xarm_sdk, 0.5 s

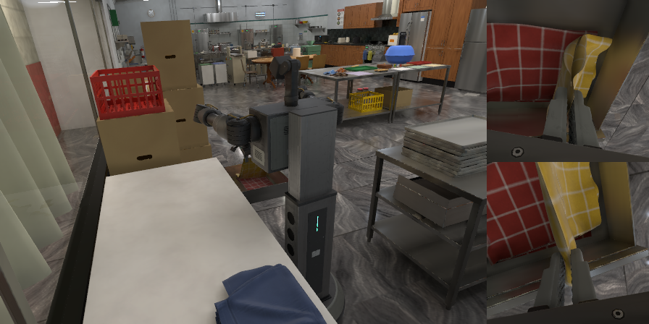R 498 -95 844, 32 8 -94, 95 -9 31, 9. L 510 33 845, 30 -17 -94, 95 -9 31, 5. Base. Camera -1117 763 1604, 84 -37 -40, -42 -91 -5
right.set_servo_cartesian([498.2, -95.3, 844.2, 161.7, -5.9, 86.4])
right.set_gripper_position(70)
left.set_servo_cartesian([510.4, 32.7, 844.8, 161.6, 7.5, 82.2])
left.set_gripper_position(36)
base.move(0.0, 0.0, 0.0)

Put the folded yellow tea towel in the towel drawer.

right.set_servo_cartesian([440.4, -89.7, 786.0, 161.5, -5.8, 86.5])
right.set_gripper_position(43)
left.set_servo_cartesian([452.7, 38.3, 785.8, 161.0, 7.9, 82.1])
left.set_gripper_position(23)
